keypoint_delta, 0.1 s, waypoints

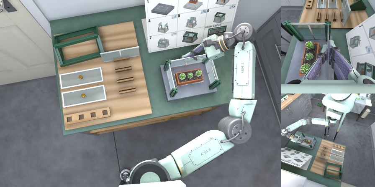R 214 910 362, -74 65 -14, -19 0 98, 2. Base. Camera 1035, 1 98 22, 100 -1 0

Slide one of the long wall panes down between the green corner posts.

R500501500499501504500501496 B500500500
